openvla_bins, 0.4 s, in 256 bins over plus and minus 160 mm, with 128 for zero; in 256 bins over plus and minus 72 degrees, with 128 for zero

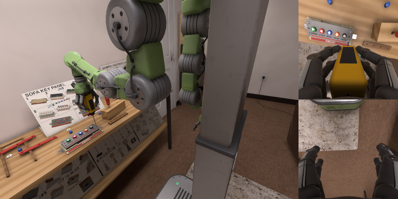R 435 252 1064, 10 90 43, -77 -21 60, 126, tips 18 -74 147, 18 74 147, -18 74 147, -18 -74 147. L -341 39 767, 9 90 43, 47 -42 78, 32, tips 18 24 146, 18 -24 146, -18 -25 145, -18 26 145. Base. Camera 1330, -9 -90 -43

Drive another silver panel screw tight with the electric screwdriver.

128 128 128 128 128 128 255 128 128 128 128 128 128 128 128 128 128 128 128 128 129 128 128 128 128 34 128 128 128 128 128 128 128 128 128 128 128 128 128 128 128
